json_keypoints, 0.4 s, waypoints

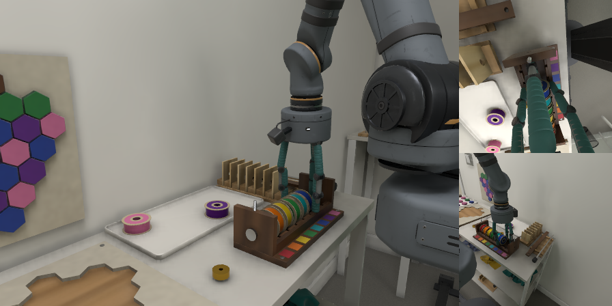R 345 -18 47, 1 -9 -100, -86 -51 4, 67. Base. Camera 53 609 308, 61 -76 -23, -78 -63 0
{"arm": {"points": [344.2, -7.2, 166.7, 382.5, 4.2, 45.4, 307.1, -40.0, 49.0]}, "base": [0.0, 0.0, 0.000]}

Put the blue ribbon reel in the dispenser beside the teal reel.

{"arm": {"points": [344.3, -6.5, 166.6, 389.2, 7.9, 44.9, 300.9, -43.9, 49.4]}, "base": [0.0, -0.1, 0.000]}
